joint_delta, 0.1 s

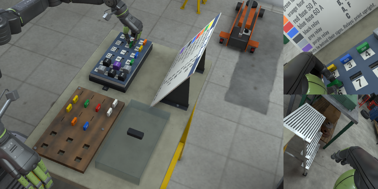R joints 114 36 -72 63 -104 94 -156, 597 -272 283, 0 0 -100, 100 0 0, 96, tips 15 -12 123, 21 106 124, 4 106 125, -13 107 122, -28 104 102. L joints 87 88 -75 83 88 -65 2, 463 575 55, 0 0 -100, -99 -11 0, 0, tips 16 -36 124, 17 -55 126, 6 -45 62, -10 -43 56, -22 -42 51. Torso joints 245. Camera 1019 -614 1138, -26 63 -73, 89 45 7

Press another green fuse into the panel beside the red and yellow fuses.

R500499500499500500500500 L494501496501500507500500t502489496i502512495m500500500r500500500l501500501
